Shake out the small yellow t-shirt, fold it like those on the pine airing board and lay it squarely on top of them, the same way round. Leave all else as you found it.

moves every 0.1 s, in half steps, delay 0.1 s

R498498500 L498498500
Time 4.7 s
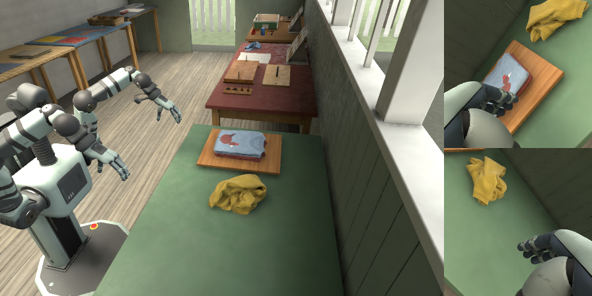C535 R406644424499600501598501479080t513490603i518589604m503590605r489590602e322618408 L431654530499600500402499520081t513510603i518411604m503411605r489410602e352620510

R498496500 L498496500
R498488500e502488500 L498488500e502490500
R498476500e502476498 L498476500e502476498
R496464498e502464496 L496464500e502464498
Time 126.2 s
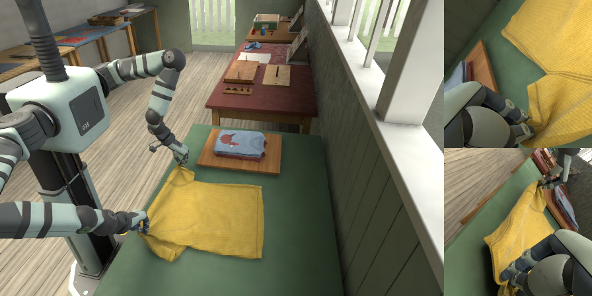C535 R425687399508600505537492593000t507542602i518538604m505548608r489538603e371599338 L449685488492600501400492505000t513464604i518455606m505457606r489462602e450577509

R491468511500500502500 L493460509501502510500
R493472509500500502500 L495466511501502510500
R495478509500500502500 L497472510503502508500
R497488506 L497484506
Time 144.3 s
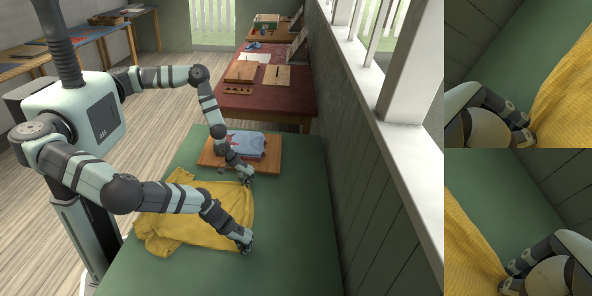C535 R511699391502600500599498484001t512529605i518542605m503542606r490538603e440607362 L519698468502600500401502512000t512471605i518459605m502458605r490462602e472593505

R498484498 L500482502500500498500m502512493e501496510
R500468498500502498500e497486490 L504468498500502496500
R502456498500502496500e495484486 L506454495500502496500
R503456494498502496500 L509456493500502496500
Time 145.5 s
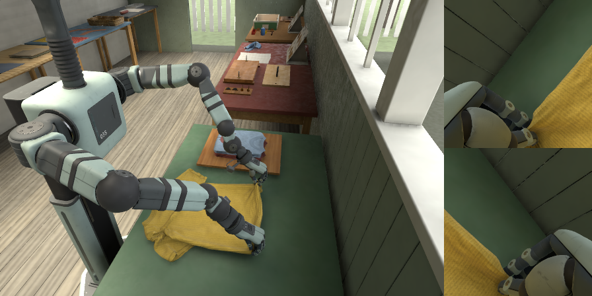C535 R521688382507600499598493481001t512529605i518542605m503542606r490538603e440602359 L532688458508600499402508519000t512471605i518458605m503458606r490462602e472590501

R527498473500502498500 L530500475
R518498480498502498500 L520500484500502498500
L507498493
R498496500500500498500
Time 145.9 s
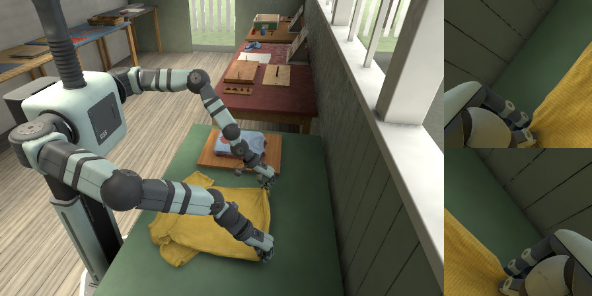C535 R526688377508600498598492480001t512529605i518542605m503542606r490538603e441604362 L538688453508600499403509521000t512471605i518458605m503458606r490462602e472594495

hold
hold
hold
R498500502
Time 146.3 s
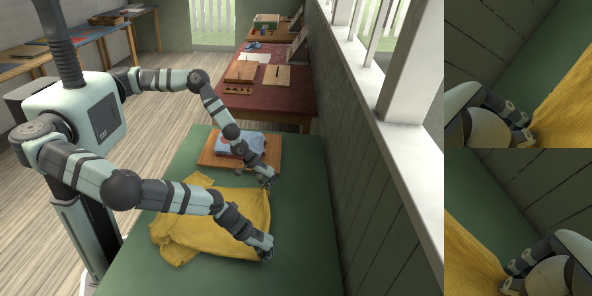C535 R526688377509600498597491480001t512529605i518542605m503542606r490538603e441604361 L538688453509600499403509521000t512471605i518458605m503458606r490462602e472594495

hold
hold
hold
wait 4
R498508500500500502500 L500506500
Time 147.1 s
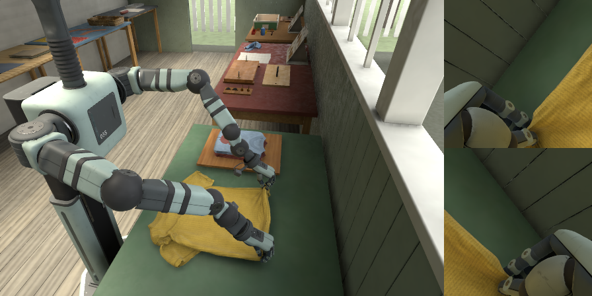C535 R526688377509600498597491480001t512529605i518542605m503542606r490538603e441604362 L538688453509600499403509521000t512471605i518458605m503458606r490462602e472594495

R500518500 L502514502500500502500
R502528500500500502500 L502522502500500504500
R504530500500500504500 L504524500500500504500
R504526502 L504522500
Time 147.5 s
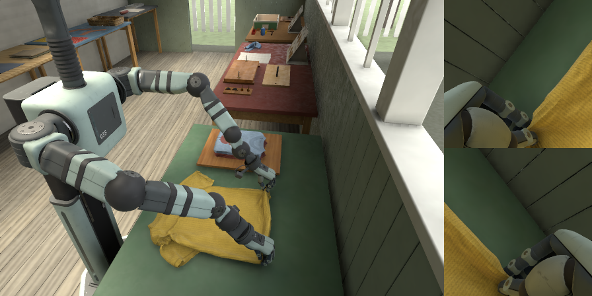C535 R527693377507600498598493480001t512529605i518542605m503542606r490538603e442607364 L539692453507600499402507520000t512471605i518458605m503458606r490462602e472597494

R502520502500500502500 L502518502500500502500
R498510500
R496502500
hold
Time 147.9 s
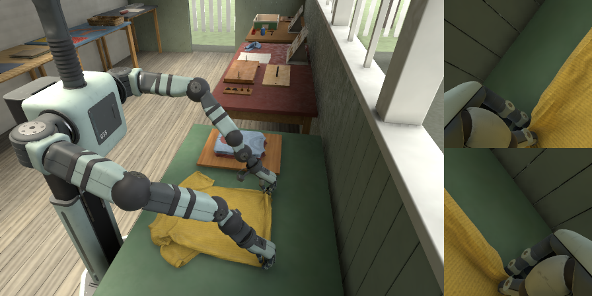C535 R527697377505600499598495480001t512529605i518542605m503542606r490538603e443610368 L540695453505600499402506520000t512471605i518458605m503458606r490462602e471601492

L498498500
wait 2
Rt505534482i498483491m502491494r499504500
Rt503513494i500502500m501506499r499512501
Rt501491499i500516501m500517499r499525501
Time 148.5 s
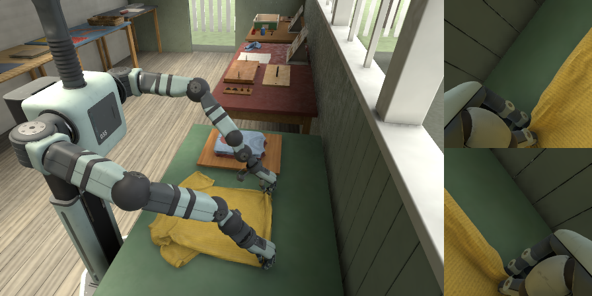C535 R527697377505600499598495480001t512529605i518542605m504542607r490538602e443610368 L540695453506600499402506520000t512471605i518458605m503458606r490462602e471601492

Rt500484499i500520500m498518499r500522500
Rt500479501i499520499m498515499r501515499
Rt500487501i500512499m499510500r501507499
Rt500496500i500505499m499505500
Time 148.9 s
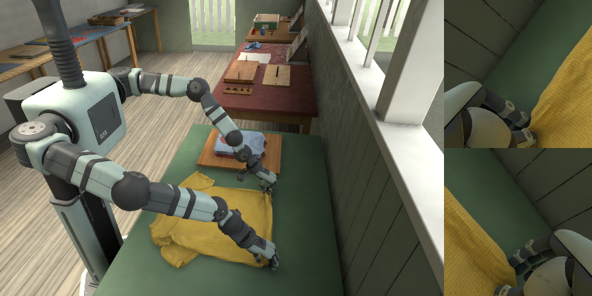C535 R527697377505600499598495480029t513518604i518560606m504560605r489562603e443610368 L540695453506600499402506520000t512471605i518458605m503458606r490462602e471601492

Rm500502500
Ri500499500
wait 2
R496476500500498500500
R496454498500496500500
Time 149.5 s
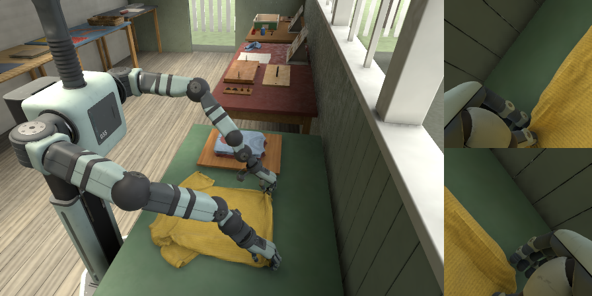C535 R527697377505600499598495480038t513514604i518564605m503565605r489565603e443610368 L540695453506600499402506520000t512471605i518458605m503458606r490462602e471601492

R496444498500494500500
R492446501500494500500e494470481
R490458503500490500500e492478481
R488472505500488502500e493484487
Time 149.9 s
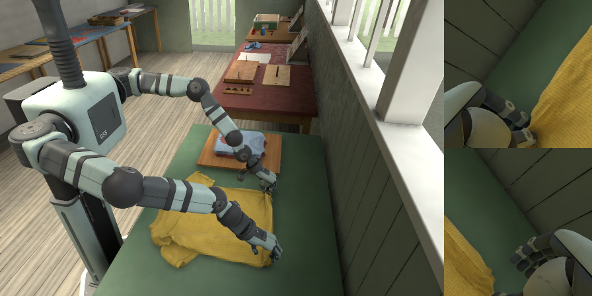C535 R527685377505600499599494484038t513514604i518564605m503565605r489565603e441603363 L540695453506600499402506520000t512471605i518458605m503458606r490462602e471601492

R479480508500484502500e490486481
R469482515500482502500
R454484525500482502500
R445482532498480502500
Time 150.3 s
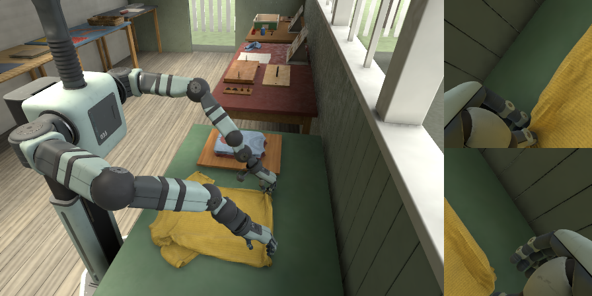C535 R522681379504600500600496496038t513514604i518564605m503565605r489565603e439598357 L540695453506600499402506520000t512471605i518458605m503458606r490462602e471601492

R434486539498478502500
R426488546500478502500
R419490553500478504500e479488474
R417490557500478504500e480488478
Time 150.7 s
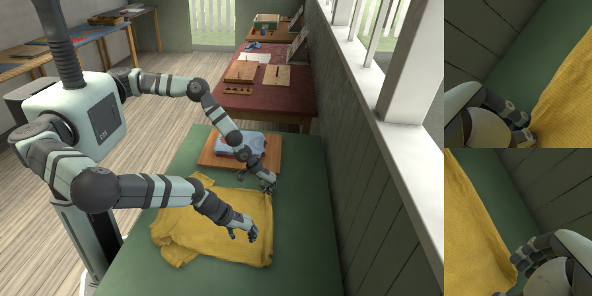C535 R508678388503600500599497513038t513514604i518564605m503565605r489565603e434593350 L540695453506600499402506520000t512471605i518458605m503458606r490462602e471601492

R418492561500476504500e484492484
R422496560500476504500
R432498559500476502500
R440498562500476502500
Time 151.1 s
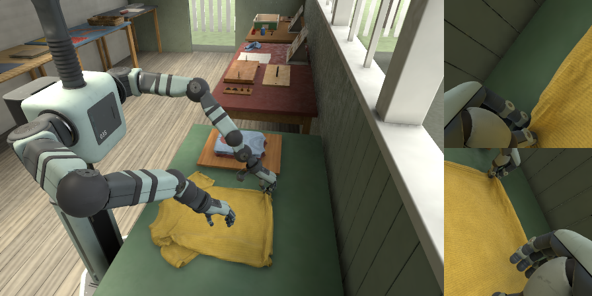C535 R491677401501600500595499530038t513514604i518564605m503565605r489565603e430591346 L540695453506600499402506520000t512471605i518458605m503458606r490462602e471601492

R444500566498478502500
R447500570498478500500
R451500573500478500500
R454500577500478500500
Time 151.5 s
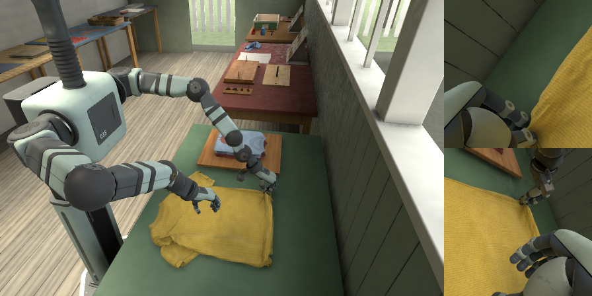C535 R479677415500600499589500546038t513514604i518564605m503565605r489565603e432589349 L540695453506600499402506520000t512471605i518458605m503458606r490462602e471601492

R458502581500480500500e530510541
R462502580500480500500e531512545
R466502582500480502500e534512553
R470502581500480500500
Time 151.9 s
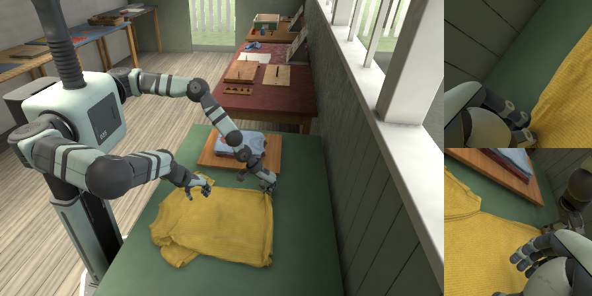C535 R471677433500600500581500559038t513514604i518564605m503565605r489565603e439591358 L540695453506600499402506520000t512471605i518458605m503458606r490462602e471601492

R478502581500482500500
R484502578500484500500
R487502574500486500500
R493502571500488500500
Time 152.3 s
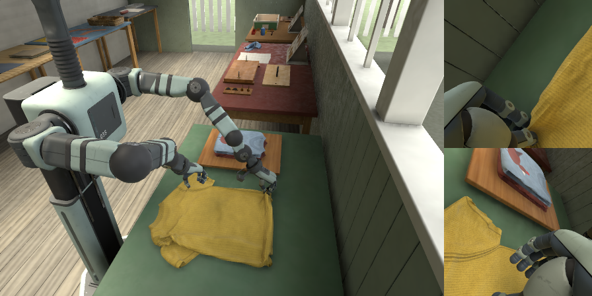C535 R467678450500600500572500569038t513514604i518564605m503565605r489565603e445592371 L540695453506600499402506520000t512471605i518458605m503458606r490462602e471601492

R497506569500492500500e518518560
R499510568500496500500
R501512566502496500500
R502514562
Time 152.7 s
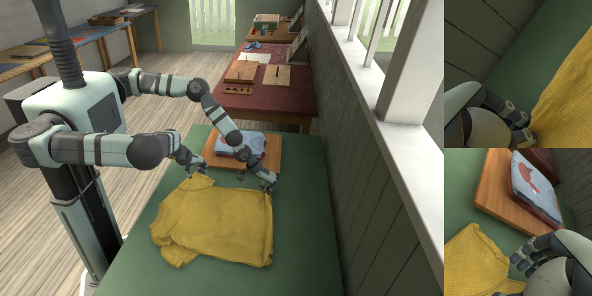C535 R467680465500600500568501573038t513514604i518564605m503565605r489565603e449595385 L540695453506600499402506520000t512471605i518458605m503458606r490462602e471601492

R504512556500498498500
R503508548500498498500
R501504528
R499502508
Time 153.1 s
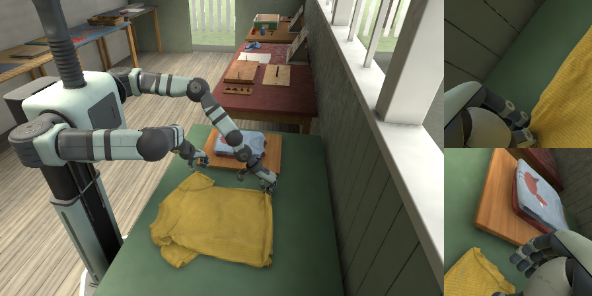C535 R468683477500600500567500574038t513514604i518564605m503565605r489565603e450598397 L540695454506600499402506520000t512471605i518458605m503458606r490462602e471601492

hold
hold
hold
hold
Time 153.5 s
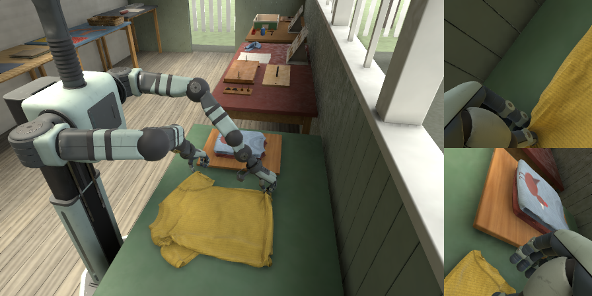C535 R468683477500600500567500574038t513514604i518564605m503565605r489565603e450598398 L540695453506600499402506520000t512471605i518458605m503458606r490462602e471601492

R498498498
R500498496
hold
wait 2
R496510500
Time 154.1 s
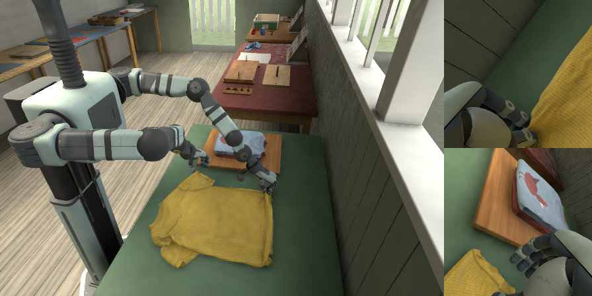C535 R468683477500600500567500574038t513514604i518564605m503565605r489565603e450598398 L540695453506600499402506520000t512471605i518458605m503458606r490462602e471601492

R496524500e500526498
R496536500
R498542500502500500500
R496544502502500498500
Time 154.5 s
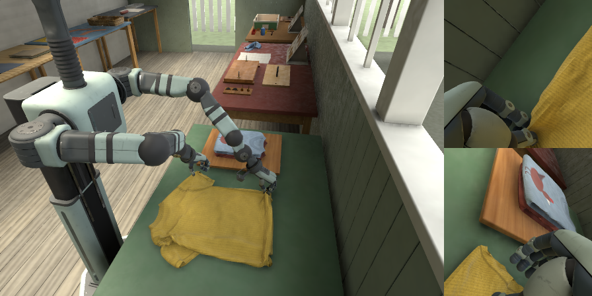C535 R468689477500600500567500574038t513514604i518564605m503565605r489565603e450602398 L540695453506600499402506520000t512471605i518458605m503458606r490462602e471601492

R496544500502500498500
R496538500
R496528500
R496514500
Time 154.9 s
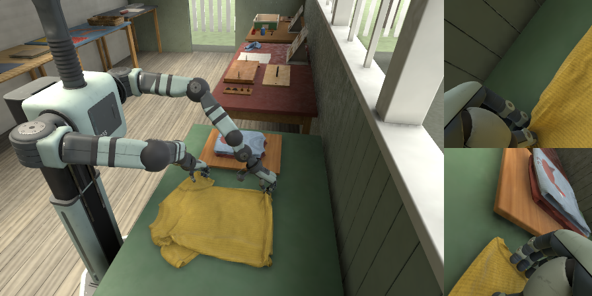C535 R467698478501600501567499574038t513514604i518564605m503565605r489565603e449609400 L540695453506600499402506520000t512471605i518458605m503458606r490462602e471601492

hold
R498506498
Ri500501500
Rt501502500i500499500m500499500r500498500
R496506496t501505500i500495500m500495500r500494500
R495506494
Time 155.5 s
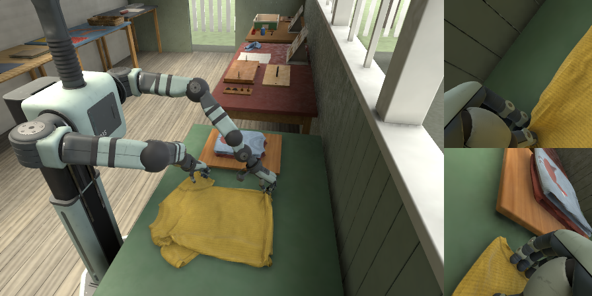C535 R467698478501600501567499574038t512513604i518564605m503565605r489565603e449609400 L540695453506600499402506520000t512471605i518458605m503458606r490462602e471601492

R493506495m500495500r500494500
R493506495t501504500i500495500m500495500r500494500
R493506493t501504500i500495500r500494500
R493506493t501504500i500495500m500495500r500494500
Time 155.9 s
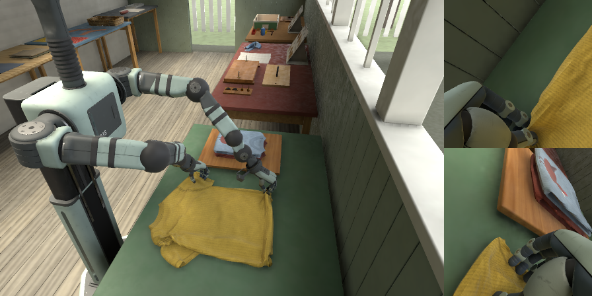C535 R467698478501600501567499574030t512516604i518559605m503559605r489557603e449609400 L540695453506600499402506520000t512471605i518458605m503458606r490462602e471601492

R493506493t501504500i500495500m500495500r500494500
R493506493t501504500i500495500r500494500
R493506493i500495500m500495500r500494500
R493506493t501504500i500495500m500495500r500494499
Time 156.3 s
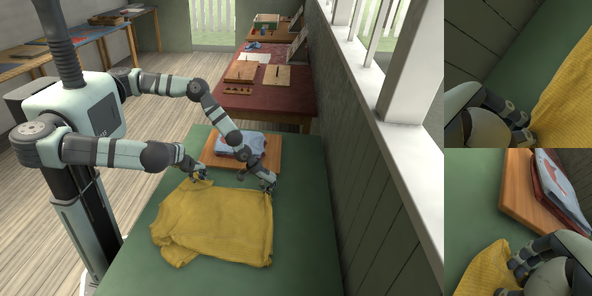C535 R466698477501600501567498574021t512519604i518554605m503554605r489550603e449609399 L540695453506600499402506520000t512471605i518458605m503458606r490462602e471601492

R493506493i500495500r500494499
R493506493t500504501i500494500m500495500r500494500
R493506493t500504501i500494500m500495500r500495500
R493506493t500505500i500494500m500495500r500495500
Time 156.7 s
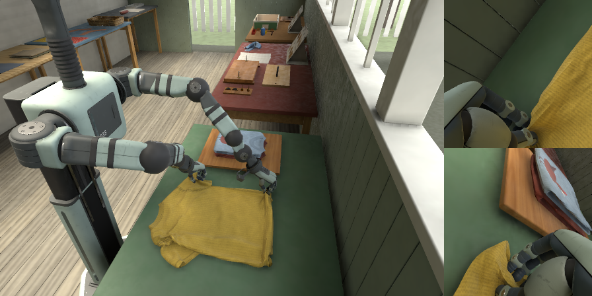C535 R466698476501600501567498574013t512523604i518549606m503549605r489543602e449609398 L540695453506600499402506520000t512471605i518458605m503458606r490462602e471601492

Rt501506500i500494499m500495500
Rt501507500i500493498m500495500
R496506496i500494498m500495500
Rt501503499i500496499
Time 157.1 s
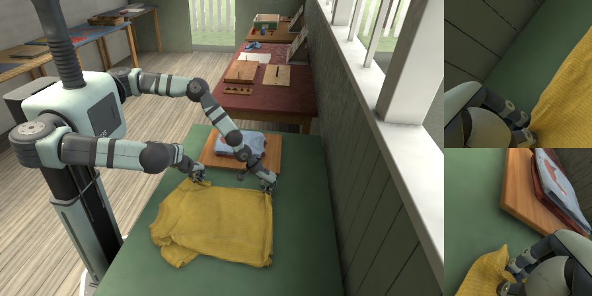C535 R465698476501600501567498574004t512526605i518543606m503543605r489539602e449609398 L540695453506600499402506520000t512471605i518458605m503458606r490462602e471601492

Rt502518494i499491496m500495497
Rt504531486i498483492m501492495
Rt506540478i497478488m501489493
hold
hold
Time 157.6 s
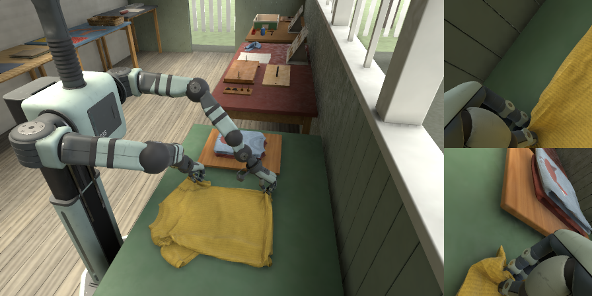C535 R465698476501600501567498574000t511529605i518542605m504541605r489538602e449609398 L540695453506600499402506520000t512471605i518458605m503458606r490462602e471601492

R498506496500500500500
Ri497477487
Rm501488493
hold
R498496496498496500500 L498494500502502500500
R497482494498492500500 L498488498504502498500
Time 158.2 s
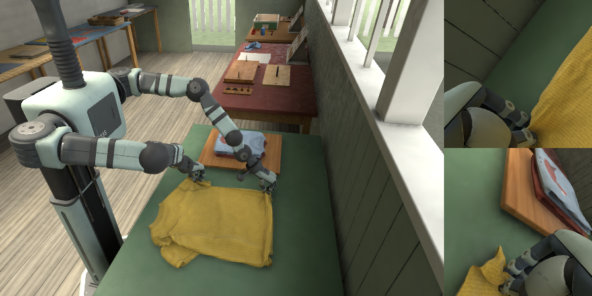C535 R465698476501600502567498574000t511529605i518541605m503541605r489538602e449609398 L540695453506600499402506520000t512471605i518458605m503458606r490462602e471601492

R495466490498490500500t507537478e502480484 L495484494506502497500
R495456486498488500500m503488493e504470476 L493482493506502497500
R494454481498486500500 L495478488508502495500
R493454475498486500500 L495478486508502495500
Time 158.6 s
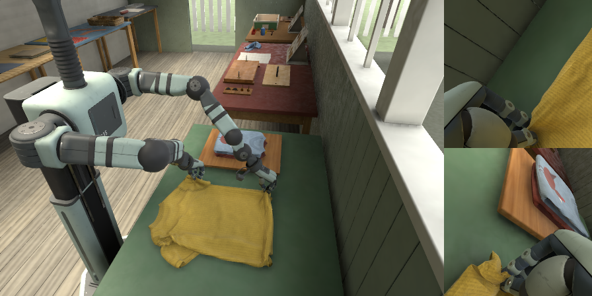C535 R465692474501600500561500579000t511531604i518541605m502541605r489538602e450604395 L540693453507600502403506522000t512471605i518458605m503458606r490462602e471599491

R493454467498486502500 L494480481508502497500
R492454459498484502500 L494480479510502497500
R491456449498482502500 L493480473510502495500
R488462441498482502500 L491484469510504495500
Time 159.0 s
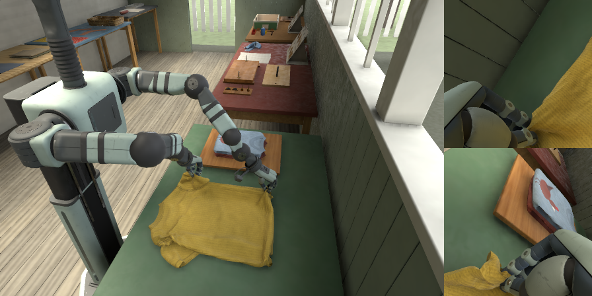C535 R464683467500600498552501586000t511532604i518541605m502541605r489538602e449594387 L540688449510599509403507524000t512471605i518458605m503458606r490462602e471596486

R487470435498482500500 L491488467510504495500
R487478431498482500500e479480434 L490490465510502495500
R487488429496482502500e477488436 L490494465510502495500
R489496427496482502500e473488436 L490500463510504495500
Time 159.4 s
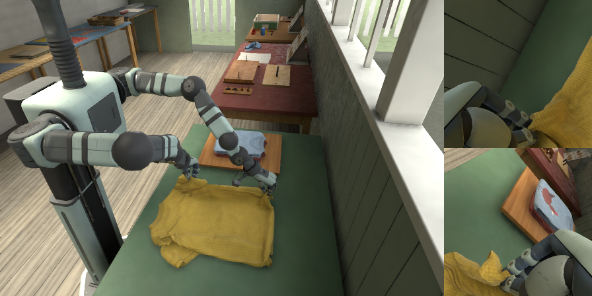C535 R462676453500600497540502592000t511532604i518541605m502541605r489538602e446587373 L539685443514598515404509527000t512470605i518458605m503458606r490462602e469595479

R489506431496482502500e474496444 L490504465509504493500
R490516437498482500500 L491506469509502493500
R490522445498482500500 L493510473510502495500
R491530451496482502500 L494512477510502495500
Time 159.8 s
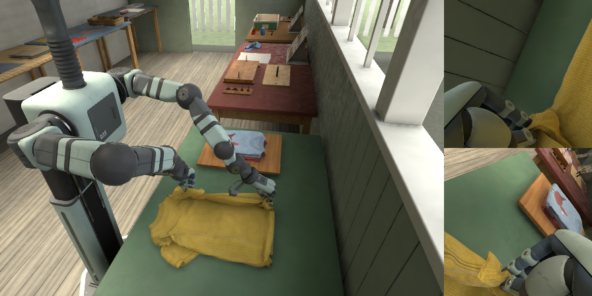C535 R460677438500600495527505596000t511532604i518541605m502541605r489538602e440586361 L537686435518596522405511530000t512470605i518458605m503458606r490462602e465599470

R494534460496484502500 L494514481508502495500
R495538468496484500500 L495516486508504495500
R494540477498486500500 L495516490508504495500
R496538484498486500500 L495514492508502495500
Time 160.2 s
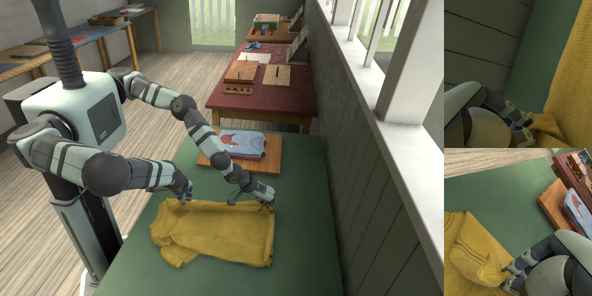C535 R458685428499600493514507599000t511532604i518541605m502541605r489538602e438589357 L537690430522594528406512532000t512470605i518458605m503458606r490462602e461606463

R497536490498488500500 L495514494506502497500
R498534496498490500500 L496514498506502497500
R498524500498492500500 L496508502
hold
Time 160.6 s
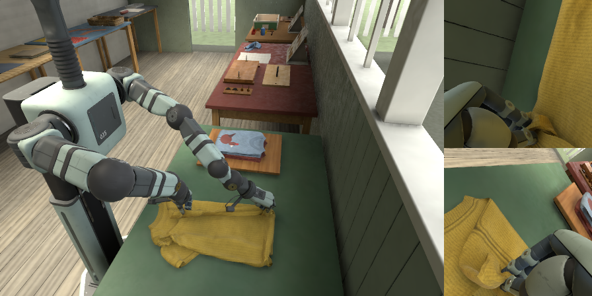C535 R458693425500600492505508600000t511532604i518541605m502541605r489538602e439593358 L537693429524591532407513535000t513470605i518458605m503458606r490462602e457613460

R498500502 Li496524486
L496498504
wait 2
L496498504
R500498504 L495496507
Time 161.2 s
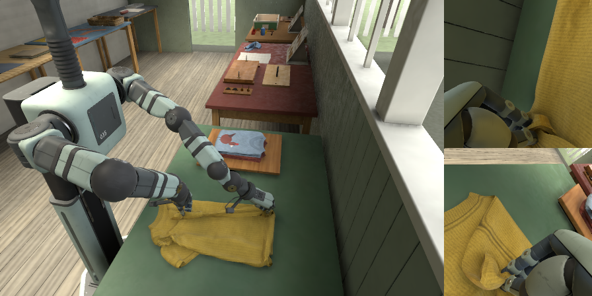C535 R458694425500600491503509600000t511532604i518541605m502541605r489538602e440594359 L536694428525591533407513535000t513470605i518458605m503458606r490462602e457614459

hold
hold
hold
hold
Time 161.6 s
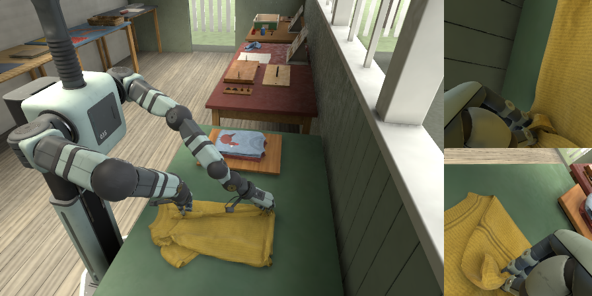C535 R458694426500600491503509600000t511532604i518541605m502541605r489538602e440594359 L536694429525591533407513535000t513470605i518458605m503458606r490462602e457613460

Le503514506
Le505516514
Le508514517
Le508514515
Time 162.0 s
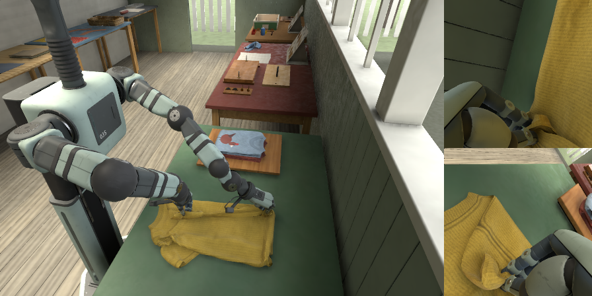C535 R458694425500600491503509600000t511532604i518541605m502541605r489538602e440594359 L536694429525591533407513535000t513470605i518458605m503458606r490462602e458614461

Le508514517
Le508514519
Le506514518
Le506516519
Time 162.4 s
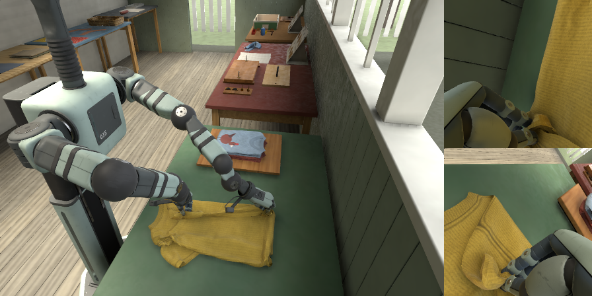C535 R458694426500600491503509600000t511532604i518541605m502541605r489538602e440594359 L536694429525591533407513535000t513470605i518458605m503458606r490462602e460616466

Le506518521
Le504520520
Le502520520
L496498504500498500500e500524520
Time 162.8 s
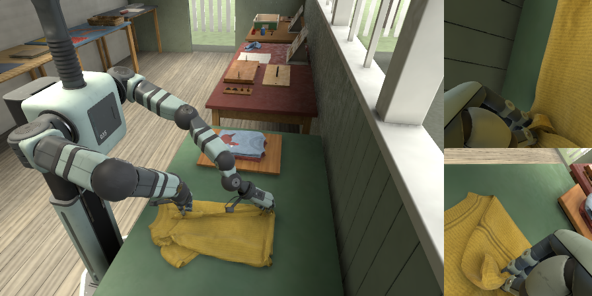C535 R458694426500600491503509600000t511532604i518541605m502541605r489538602e440594359 L536694429525591533407513535000t513470605i518458605m503458606r490462602e462619471

Le498526520
Le496528519
R498496502502500500500 L498496504
R496488500510500499500 L496494504502502498500e499510506
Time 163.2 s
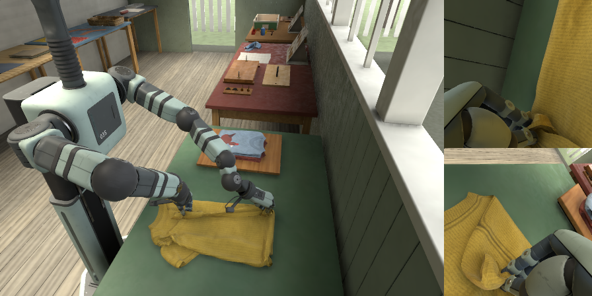C535 R458694426500600492503508600000t511532604i518541605m502541605r489538602e440594359 L536694429524591533407512534000t513470605i518458605m503458606r490462602e462624476

R498480498518500500500 L498490502504502498500
R498478498524500500500 L498490502506500497500
R498478498528500499500e469522457 L498488502506500495500
R496482496532500499500 L498490504506502495500
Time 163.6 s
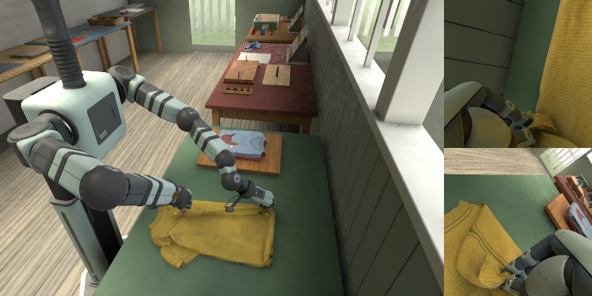C535 R458690426500600506503494600000t511532604i518541605m502541605r489538602e436594354 L537692429526590536407513535000t513470605i518458606m503458606r490462602e462625477

R498486498534500499500 L498492504508502495500
R500492498536500498500 L498492502508502495500
R497500494536498498500 L498496502508502495500
R497508490532500499500 L498500502510500495500
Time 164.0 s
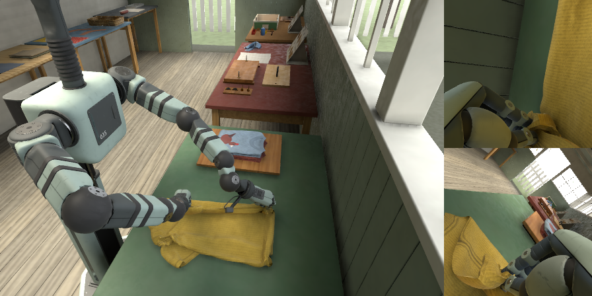C535 R458688425501595531503469595000t511532604i518541605m502541605r489538602e429601345 L537691430530587540408514537000t513470605i518458606m503458606r490462602e462624477

R497514486530500499500 L498502500510500497500
R496518484528500499500 L496504500508500497500
R496520484524500500500 L496506500506500497500
R497520486520500500500 L496506500506502497500
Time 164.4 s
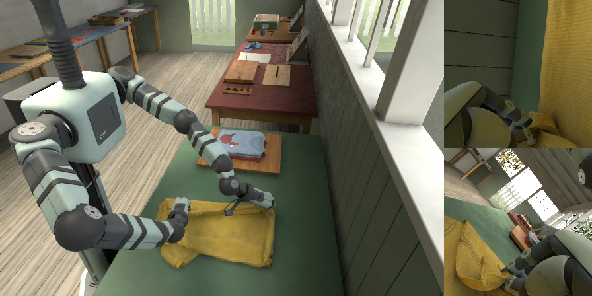C535 R457691423502586551503449586000t511532604i518541605m502541606r489538602e424611342 L537692429532583546409514538000t513470605i518458606m503458606r490462602e461624473

R497516490514500501500
R498508496508500499500 L496500502
hold
hold
